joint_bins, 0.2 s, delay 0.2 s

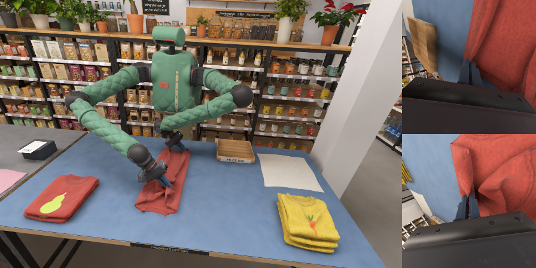R joints 84 21 -99 83 -74 46 -134, 853 139 51, 1 59 -81, 11 -80 -59, 4. L joints 96 27 -123 127 83 -105 101, 519 164 33, 1 68 -73, 0 -73 -68, 3. Torso joints 649. Base. Camera 1505 323 711, -87 -5 -49, -9 100 5

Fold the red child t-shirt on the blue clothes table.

127 128 129 128 129 128 126 15 127 127 128 127 129 127 128 0 128 128 128 128
